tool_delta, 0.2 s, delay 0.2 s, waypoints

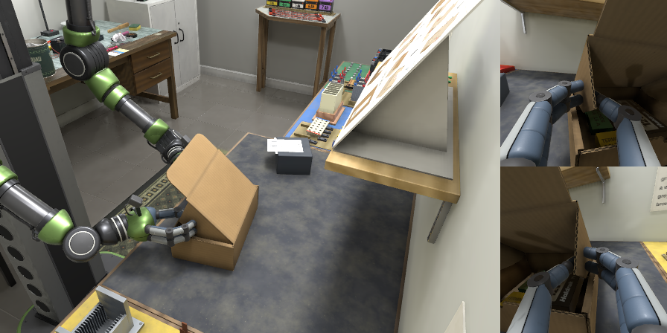R -119 580 606, 100 -4 -6, -6 0 -100, 0, tips 0 -9 145, 12 7 145, -12 8 144. L -64 579 808, 89 -4 -45, -46 0 -89, 0, tips 0 10 144, 12 -7 145, -12 -7 144. Base. Camera 691, 1 57 82, 100 -3 0

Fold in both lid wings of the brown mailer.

R500499502500499500500t500519489i500483493m500489494 L498501499499499501503t500502500i500498500m500498500 B501500500
